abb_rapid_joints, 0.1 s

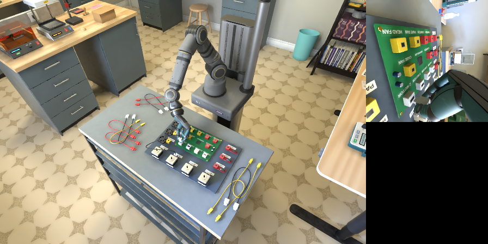R joints 34 23 33 117 65 35 -170, 511 94 910, 63 7 -77, -14 99 -2, 7, tips 14 26 105, 13 52 105, 6 38 54. Torso joints 510. Base. Camera 1009 553 1758, -51 -45 -73, -62 78 -5
MoveAbsJ [33.7,22.6,33.1,117.0,65.4,35.4,-170.3], vmax, fine, tool0;
g_MoveTo 6.6;
Set_thumb [14.5,26.0,104.8];
Set_index [13.0,52.5,105.0];
Set_middle [5.7,37.8,53.8];
Set_torso [510.1];
Set_base [0.0,0.0,0.0];

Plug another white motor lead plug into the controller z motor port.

MoveAbsJ [33.8,23.6,33.3,117.1,65.9,34.7,-171.9], vmax, fine, tool0;
g_MoveTo 0.0;
Set_thumb [15.1,32.4,102.5];
Set_index [13.9,46.5,103.2];
Set_middle [5.7,37.8,54.0];
Set_base [0.0,0.1,0.0];
